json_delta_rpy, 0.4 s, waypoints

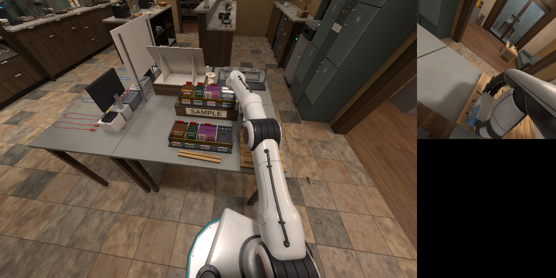R 769 228 78, -1 -1 -100, 28 -96 0, 76, tips 21 16 176, 34 112 178, 9 113 177, -14 57 87, -30 57 78. Base. Camera 12 190 712, 58 26 -77, 41 -91 0

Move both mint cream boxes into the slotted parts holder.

{"arm": {"position": {"x": 1.2, "y": -3.8, "z": 3.4}, "rotation": {"roll": 0.0, "pitch": 0.0, "yaw": -0.3}, "grip": 0.45, "thumb": {"thumb_x": 1.0, "thumb_y": 21.1, "thumb_z": -2.0}, "index": {"index_x": -1.2, "index_y": -12.8, "index_z": -1.4}, "middle": {"middle_x": -0.2, "middle_y": -9.7, "middle_z": -1.8}, "ring": {"ring_x": 0.1, "ring_y": 1.2, "ring_z": -5.7}, "little": {"little_x": -0.1, "little_y": 1.4, "little_z": -4.4}}}
